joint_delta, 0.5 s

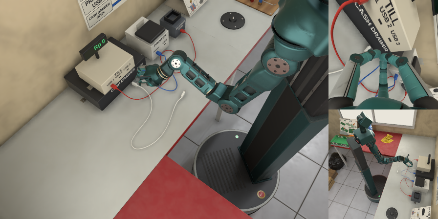R joints 46 10 107 31 -82 54, 470 -349 924, 50 -66 -56, -52 -75 41, 4, tips 0 -15 154, -1 -1 150, -13 7 153. Torso joints 689. Base. Camera 514 425 1918, -9 -49 -87, -97 24 -3

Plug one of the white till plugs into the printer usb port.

R491494499473502464518t500494499i519511503m495503499 B500500500
